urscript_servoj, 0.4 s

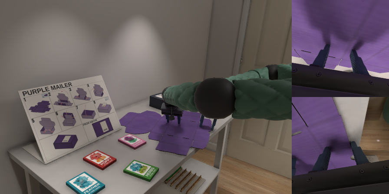R joints 75 39 -88 108 75 -75 153, 736 -66 837, 8 19 -98, -99 -10 -10, 51. L joints 87 26 -105 79 -72 47 -31, 911 -23 839, 9 -50 -86, 97 23 -3, 51. Torso joints 651. Base. Camera 430 1051 1347, 50 -81 -31, -84 -54 4
servoj([1.3091, 0.6851, -1.5372, 1.8861, 1.3158, -1.3007, 2.6639]) # right
rq_move(136) # right
servoj([1.5200, 0.4521, -1.8283, 1.3871, -1.2643, 0.8190, -0.5448]) # left
rq_move(138) # left
set_torso([0.651])
set_base([0.000, 0.000, 0.0000])

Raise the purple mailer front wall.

servoj([1.2679, 0.7611, -1.5007, 1.9459, 1.2533, -1.0881, 2.4898]) # right
rq_move(140) # right
servoj([1.5118, 0.4467, -1.8279, 1.3776, -1.2511, 0.8321, -0.5511]) # left
rq_move(139) # left
set_torso([0.650])
set_base([0.000, 0.000, 0.0001])
